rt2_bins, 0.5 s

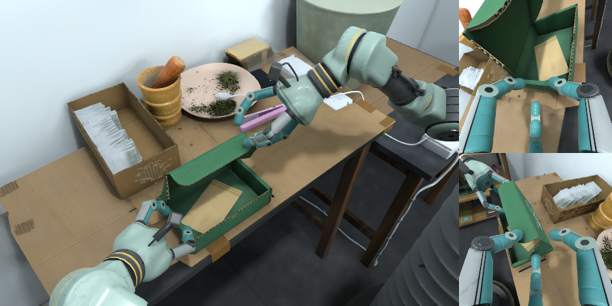R 532 202 159, 36 70 -61, 67 -65 -35, 51, tips 0 -33 146, 29 17 147, -28 17 147. L 523 411 62, 47 -68 -56, -85 -52 -8, 47, tips 0 33 146, 24 -14 145, -29 -17 147. Base. Camera 179 539 619, 54 -43 -72, -64 -77 -2

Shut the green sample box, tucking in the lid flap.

0 126 135 123 145 129 137 161 128 128 128 128 128 128 127 128 128 131 123 129 155 134 84 150 128 129 128 132 126 128 128 128 128 128 128 128
